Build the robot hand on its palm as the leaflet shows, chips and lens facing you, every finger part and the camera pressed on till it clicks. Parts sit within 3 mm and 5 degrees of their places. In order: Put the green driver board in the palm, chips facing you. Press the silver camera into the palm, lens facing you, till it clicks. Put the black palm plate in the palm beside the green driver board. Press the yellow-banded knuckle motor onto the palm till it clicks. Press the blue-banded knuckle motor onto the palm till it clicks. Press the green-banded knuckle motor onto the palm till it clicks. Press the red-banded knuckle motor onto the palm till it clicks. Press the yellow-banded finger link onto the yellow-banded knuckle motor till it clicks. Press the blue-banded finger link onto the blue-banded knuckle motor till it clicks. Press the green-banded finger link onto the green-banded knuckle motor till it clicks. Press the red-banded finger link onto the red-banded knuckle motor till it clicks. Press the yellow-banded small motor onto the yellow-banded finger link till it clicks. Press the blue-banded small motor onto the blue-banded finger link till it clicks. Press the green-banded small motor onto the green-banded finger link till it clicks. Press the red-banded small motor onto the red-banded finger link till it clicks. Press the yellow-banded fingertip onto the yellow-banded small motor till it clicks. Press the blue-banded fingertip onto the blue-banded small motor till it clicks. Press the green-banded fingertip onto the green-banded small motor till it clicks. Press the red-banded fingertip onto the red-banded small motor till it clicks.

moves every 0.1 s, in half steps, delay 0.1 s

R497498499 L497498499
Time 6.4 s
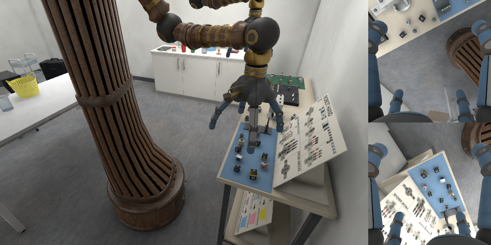C534 R547595380500600500512500599196t500390679i609500679m500609679r391500679e483529462 L584572513500600500488500401195t500610679i610500679m500390679r390500679e519508594

Re496504489
Re482516477
Re473522471
Re474522467
Re474518467
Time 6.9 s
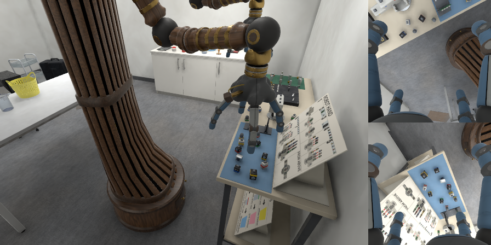C534 R547595380499600500512501599196t500390679i609500679m500609679r391500679e478533458 L584572513500600500488500401195t500610679i610500679m500390679r390500679e519508594

Re477516468
Re479514469
Re481514468
R496498499e482512470 L496498501500502500500t500498500i498500500m500502500r502500500
R479496494e478512478 L492498503500512500500t500492500i492500500m500508500r508500500
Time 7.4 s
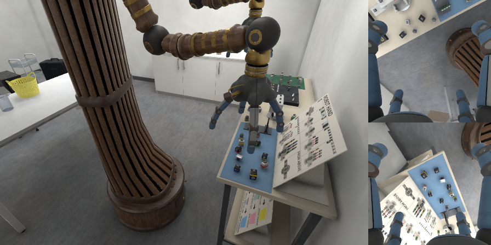C534 R547595380499600500512501599196t500390679i609500679m500609679r391500679e470538449 L584572513500600500488500401195t500610679i610500679m500390679r390500679e519508594

R461490490e472512486 L487498506500524500500t500488500i488500500m500512500r512500500
R447486486e466512488 L484498508500530500500t500489500i489500500m500511500r511500500
R442484484 L484498508500534500500t500492500i489500500m500511500r511500500
R437484483 L484498508500538500500t500495500i489500500m500511500r511500500
R435484482 L482500508500542500500t500495500i489500500m500511500r511500500
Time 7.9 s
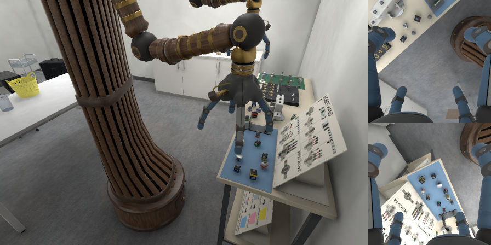C534 R536592376500600499512501599196t500390679i609500679m500609679r391500679e459542444 L581572515500600500462500407168t500594679i593500679m500407679r407500679e518506598

R430484479 L480498509500544500500t500494500i489500500m500511500r511500500e508480518
R425484479 L480498509501546502500t500493500i489500500m500511500r511500500e511476520
R423482477 L480498511501546502500t500492500i489500500m500511500r511500500e508478518
R421482478 L478500510499548503500t500491500i488500500m500511500r512500500e504482518
R416482477e403496429 L478500510498550501500t500491500i488500500m500512500r512500500e504480520
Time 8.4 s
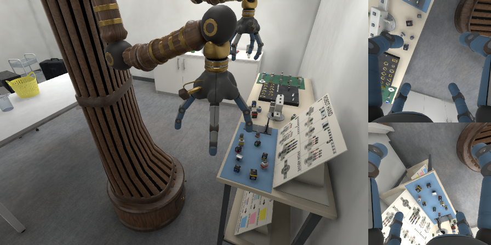C534 R519587371500600499512501599196t500390679i609500679m500609679r391500679e438546431 L577572517500600500429500429143t500585679i578500679m500422679r422500679e519502604

R411480475 L476500510498552501500t500491500i488500500m500512500r512500500e506478519
R411480475 L477498512501554502500t500491500i488500500m500512500r512500500e508476518
R411478475 L479500511501554502500t500491500i488500500m500512500r512500500e508476516
R411478475 L477502514499554503500t500489500i488500500m500512500r512500500e506476519
R410478475 L477502514499556503500t500488500i487500500m500513500r513500500e505474521
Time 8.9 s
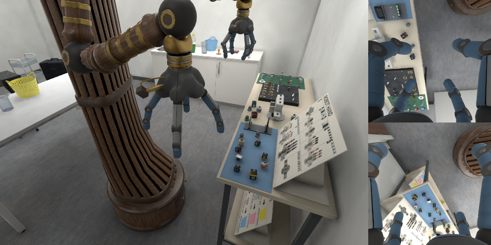C534 R493581363500600499512501599196t500390679i609500679m500609679r391500679e410543415 L570572520499600500402499479108t500569679i558500679m500442679r442500679e520496610

R407478474 L475500515498558501500t500488500i487500500m500513500r513500500e506474519
R407478474 L475500513498558501500t500487500i494500500m500506500r506500500e506472517
R409478474 L475502513501556502500t500487500i494500500m500506500r506500500e507472515
R409476474e423466486 L477502512499556503500t500487500e507474515
R409478474e418460481 L477504512499556503500t500495498i489500497m500511497r511500497e507474515
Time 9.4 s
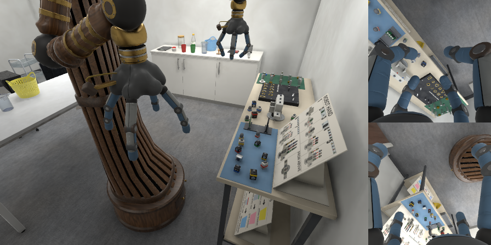C534 R471576357500600499512500599196t500390679i609500679m500609679r391500679e389537414 L564573523499600500404499529077t500551679i545500679m500454679r455500679e521488616

R411478475e430464494 L477504512498556501500t500498500i499500500m500502500r501500500e507472515
R414478476e425456491 L477502512498554501500t500498500i501500500r499500500
R416478477e425452489 L477502512498552501500
R418480477 L479504511499552503500m500498500
R420480476 L481504513501550502500
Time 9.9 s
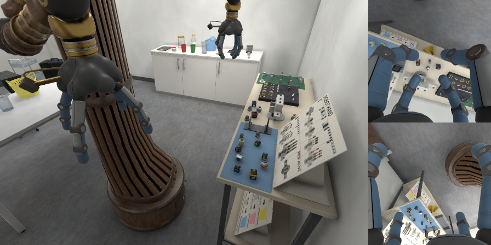C534 R445569349500600500512500599196t500390679i609500679m500609679r391500679e366525411 L558574526498600500437499577064t500543679i542500679m500459679r458500679e522480621

R423480477e443456506 L480504511500548500500
R423482479500500500500e434442499 L478504510498548501500
R426482480 L478504510498546501500
R430482481 L480504511498542501500
R435482482 L484504510499540503500
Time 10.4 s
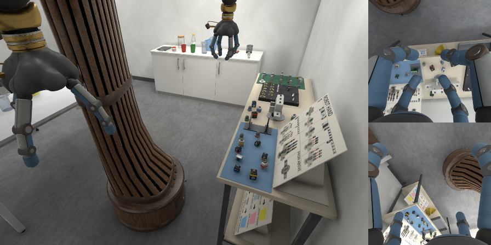C534 R426565344500600500512500599196t500390679i609500679m500609679r391500679e351512413 L553576529498600500474499597065t500542679i542500679m500458679r458500679e524474623

R440484484 L484504510499538503500
R447486486 L486504509500534500500e509478501
R451488487 L488504508500530500500
R467492490 L489502506500520500500
R484496497
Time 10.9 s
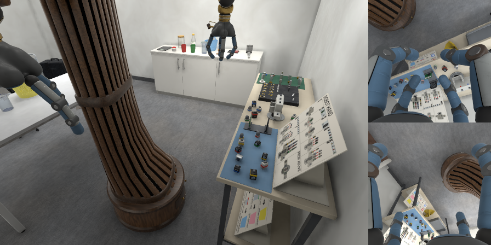C534 R410560338500600500512500599196t500390679i609500679m500609679r391500679e344506417 L549577531497600501511500599065t500542679i542500679m500458679r458500679e525469624

hold
hold
hold
hold
L496498501
R495500504 L494498502
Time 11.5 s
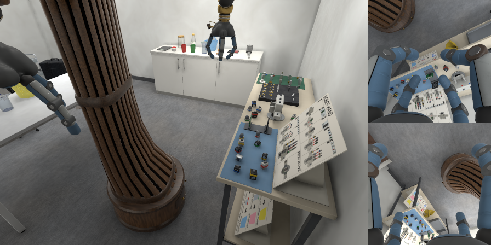C534 R409560338500600500512500599196t500390679i609500679m500609679r391500679e343505417 L549577531497600501512500599065t500542679i542500679m500458679r458500679e525469624

hold
hold
R498498501
hold
B501500498
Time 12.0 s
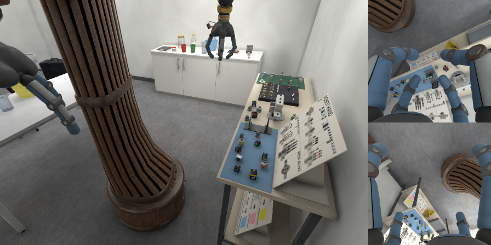C534 R409560339500600500512500599196t500390679i609500679m500609679r391500679e343505418 L549577531497600501512500599065t500542679i542500679m500458679r458500679e525469624

B508500490
B520500477
B531500463
B540500452
B546500446
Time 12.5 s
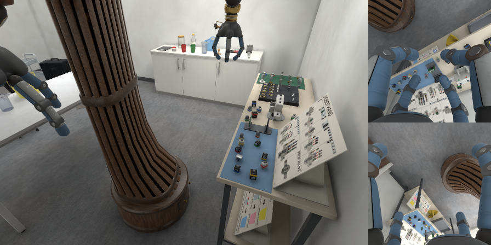C534 R403560339500600500521500598196t500390679i609500679m500609679r391500679e345505422 L559577519498600500521500598065t500542679i542500679m500458679r458500679e541469616

L505502497 B548499443
B546499445
L493496499500500500500 B540499450
B532499460
B521500473
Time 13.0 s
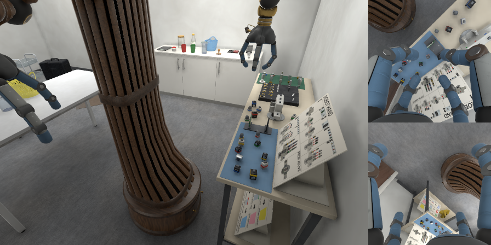C534 R397560339500600500540500592196t500390679i609500679m500609679r391500679e355505434 L587578484496600501540500592065t500542679i542500679m500458679r458500679e587469583

B510500487
hold
hold
hold
hold
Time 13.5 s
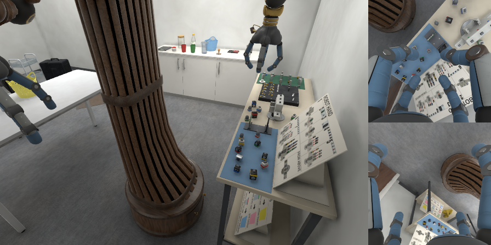C534 R394560340500600500543500590196t500390679i609500679m500609679r391500679e358505436 L588577478497600501543500590065t500542679i542500679m500458679r458500679e597468573

hold
hold
hold
hold
hold
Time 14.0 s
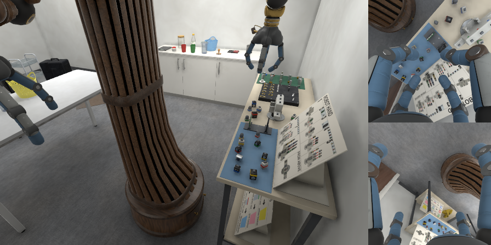C534 R395560339500600500543500590196t500390679i609500679m500609679r391500679e358505436 L589577477497600501543500590065t500542679i542500679m500458679r458500679e597469573

hold
R500504503 L498504501
R501512502e500514497 L500512500e502512499
R500520500e500524497 L500522500e500524500
R498530501e499532498 L498530501e500532500
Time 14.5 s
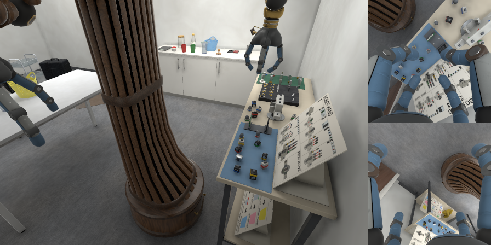C534 R395561340500600500543500590196t500390679i609500679m500609679r391500679e358506436 L589579477497600501543500590065t500542679i542500679m500458679r458500679e597470573

R497538502e500538500 L498536501e500538500
R497546502e501544502 L497546502e499546498
R498550501e503544500 L498550504e499548498
R498546501e502542499 L498546504e499544498
R498540501e500540500 L498540501e500540500
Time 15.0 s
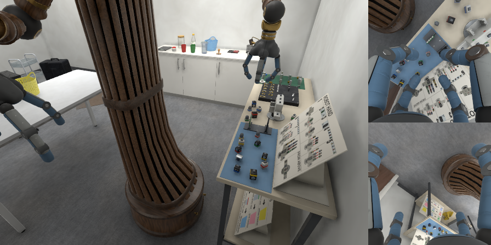C534 R395575340500600500543500590196t500390679i609500679m500609679r391500679e358517436 L589592477497600501543500590065t500542679i542500679m500458679r458500679e596481573

R498538501e500538500 L498538501e500540500
R498536501e499538498 L498536501e500538500
R498538501e500540500 L498538501e500538500
R497538502e500540500 L498538501e500538500
R497536502e499538498 L498536501e500538500
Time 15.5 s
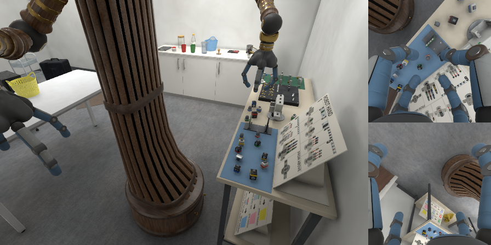C534 R395586340500600500543500590196t500390679i609500679m500609679r391500679e358528436 L589603477497600501543500590065t500542679i542500679m500458679r458500679e596492573

R498538501e499540498 L498538501e500540500
R500542503e502542499 L497540502e500542500
R500538503e500542500 L497538502e500540500
R498536501e499540498 L500538503e500540500
R498540501e499540498 L500540503e500540500
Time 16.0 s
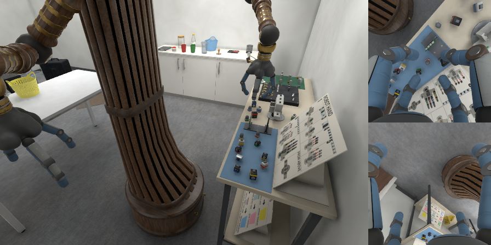C534 R395595340500600500543500590196t500390679i609500679m500609679r391500679e358539436 L589613477497600501543500590065t500542679i542500679m500458679r458500679e596503573

R498540501e499540498 L498538501e500540500
R498540501e502542499 L498538501e500540500
R498538501e502540499 L498538501e500540500
R498536501e500538500 L498538501e500538500
R498536501e499538498 L498536501e502538499
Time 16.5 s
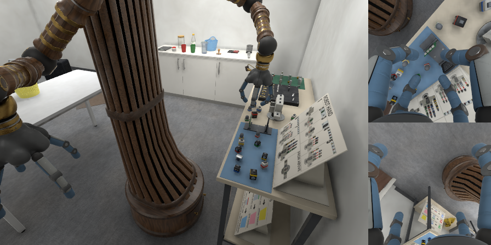C534 R395608340500600500543500590196t500390679i609500679m500609679r391500679e358550436 L589625477497600501543500590065t500542679i542500679m500458679r458500679e596515573

R498538501e499540498 L498538501e500540500
R498536501e499540498 L498536501e500538500
R498528501e499538498 L498528501e501532502
R498518504e499528498 L498516501e501522502
R498508504 L500506503
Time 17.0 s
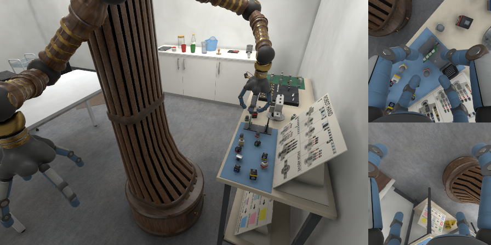C534 R395617339500600500543500590196t500390679i609500679m500609679r391500679e358561436 L589634477497600501543500590065t500542679i542500679m500458679r458500679e597525573

hold
hold
hold
hold
L497518500499500498500
L496534498498500497500
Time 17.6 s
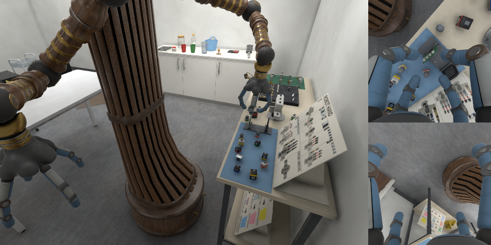C534 R395617340500600500543500590196t500390679i609500679m500609679r391500679e358562436 L589635478497600501543500590065t500542679i542500679m500458679r458500679e597526573

L496540498496498495500
L497536500
L498522501
L497506502499500498500
hold
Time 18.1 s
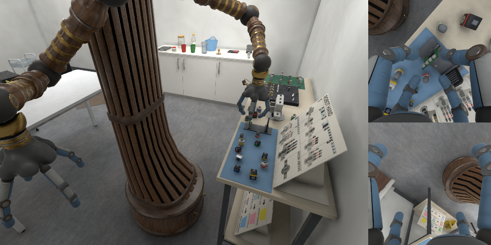C534 R395617340500600500543500590196t500390679i609500679m500609679r391500679e358562436 L589644477499600500543501590065t500542679i542500679m500458679r458500679e595532572

hold
L500512503t500497500i498500500m500502500r502500500
L500524503t500495500i495500500m500505500r505500500
L498530501t500495500
L500530500t500495500i495500500m500505500r505500500
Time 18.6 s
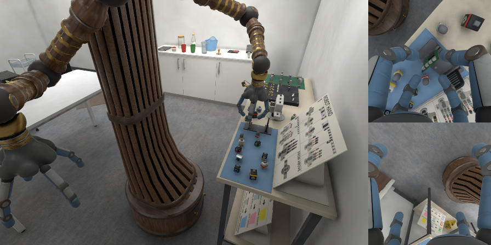C534 R395618340500600500543500590196t500390679i609500679m500609679r391500679e358563436 L589646477500600499543501590061t500540679i540500679m500459679r460500679e594534572

L498526501t500495500i495500500m500505500r505500500
L500518503t500495500i495500500m500505500r505500500
L498508501t500495500i495500500m500505500r505500500
L498504501t500501500i495500500m500500499r505500500
Li495500500m500500499r505500500
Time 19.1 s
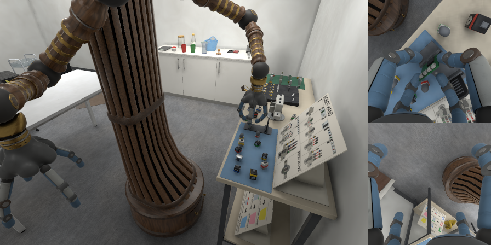C534 R395618340500600500543500590196t500390679i609500679m500609679r391500679e358562436 L589652477500600499543501590049t500533679i534500679m500465679r466500679e593537571

L498502501i495500500r505500500
L498502501i495500500r505500500
Li495500500r505500500
Li495500500r505500500
Li495500500r505500500
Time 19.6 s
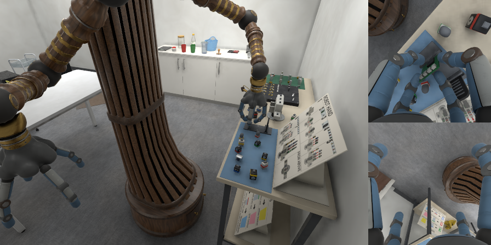C534 R395618340500600500543500590196t500390679i609500679m500609679r391500679e358563436 L589653477500600499543501590051t500535679i526500679m500464679r474500679e593538571

Li494500500r506500500
Li494500500r506500500
Li494500500r506500500
Li494500499r506500499
Li494500499r506500499
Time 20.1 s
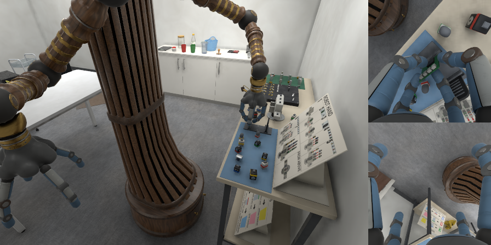C534 R395618340500600500543500590196t500390679i609500679m500609679r391500679e358563436 L589653477500600499543501590051t500535679i518500679m500464679r482500679e593538571

L500498503i494500500r506500500
Li495500500r505500500
Li495500500r505500500
Lt500499500i498500499r502500499
Lt500496498i494500496m500505498r505500496
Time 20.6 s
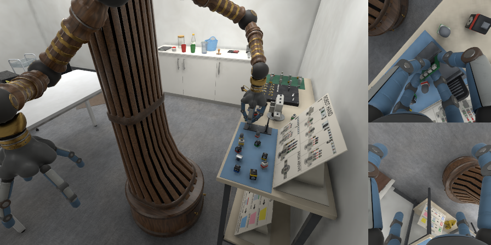C534 R395618340500600500543500590196t500390679i609500679m500609679r391500679e358563436 L589653477500600499543501590051t500535679i511500680m500464679r489500679e593537571

Lt500495498i493500495m500507498r507500495
Li495500497m500505499r505500497
Lt500497499i497500498m500504499
L500500500
hold
hold
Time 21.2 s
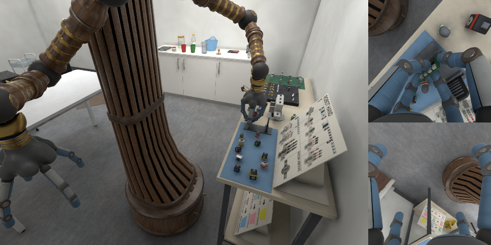C534 R395618340500600500543500590196t500390679i609500679m500609679r391500679e358563436 L589653477500600499543501590049t500534679i509500678m500465679r490500678e593537571

L498490501t500495498i494500497m500507497r507500496
L498480501t500489495i485500491m500516492r516500490
L502462503t500482492i476500484m500526487r525500483e511472504
L510444510t500480490i474500482m500528485r527500480
L534436525500500497500t500479490i474500481m500529485r529500479
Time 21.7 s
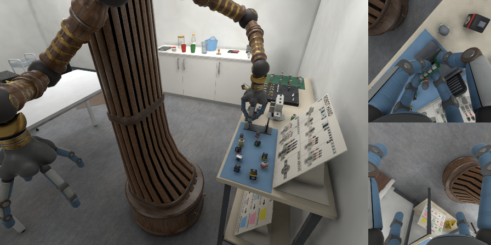C534 R395618340500600500543500590196t500390679i609500679m500609679r391500679e358563436 L589648477500600499543501590046t500533678i508500677m500467678r491500678e594534572

L557436539t500479489i475500482
L571444551t500477487i474500480m500533481r532500475
L577452555t500474485i470500476m500536478r535500471
L579458555499500498500t500475486i472500478m500535479r534500472
L582462556t500481490i479500485m500528485r527500480e492454539
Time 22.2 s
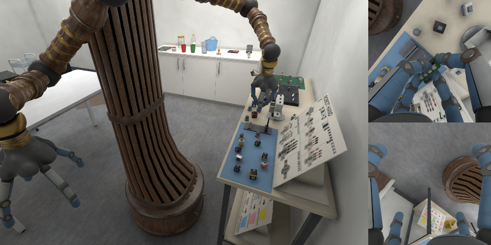C534 R395618340500600500543500590196t500390679i609500679m500609679r391500679e358563436 L605633488501600499543500590045t500532678i506500676m500467677r492500678e594520583

L582468558i480500486r527500481e493460530
L582476558500498497500e492468526
L573488550
L559502541
L534514525t500480490i478500485m500530484r529500479
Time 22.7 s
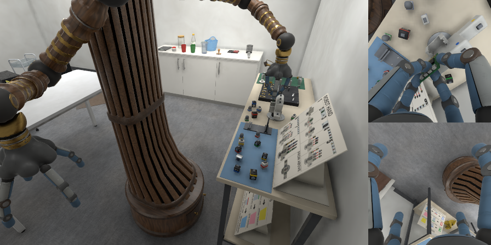C534 R395617340500600500543500590196t500390679i609500679m500609679r391500679e358562436 L628625503503600499542500591045t500532678i506500676m500467678r491500678e592511592

L512518509i479500485
L500512503t500477488i475500482m499534481r532500475
Lt500481490i481500487m499528485r527500480
hold
hold
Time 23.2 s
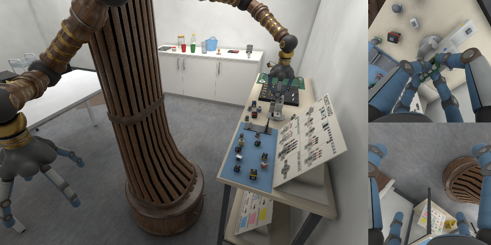C534 R395617340500600500543500590196t500390679i609500679m500609679r391500679e358562436 L632629506503600499542500591045t500532678i506500676m499467678r492500678e591513592

Li504500500r503500496
Li507500501r493500501
Li507500501r493500501
Li507500501r484500507
Li507500501r484500507
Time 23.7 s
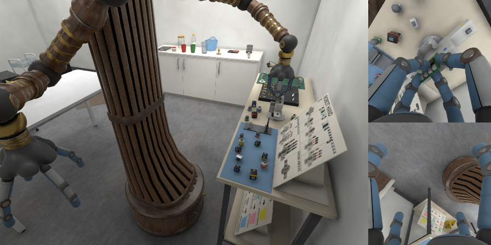C534 R395617340500600500543500590196t500390679i609500679m500609679r391500679e358562436 L632629506503600499542500591045t500532678i511500677m499467678r487500678e591513592

Li507500500r483500506
Li507500500m501528485r483500505
Li507500500r483500505
Li507500500r482500504
Li508500501r482500503
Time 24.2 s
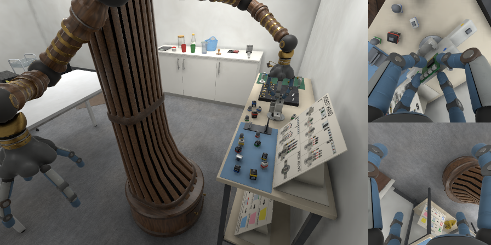C534 R395617340500600500543500590196t500390679i609500679m500609679r391500679e358562436 L632629506503600499542500591045t500532678i522500677m499467678r460500688e591513592

Li509500501r482500502
Li508500501r483500501
hold
hold
L493508500499502498500
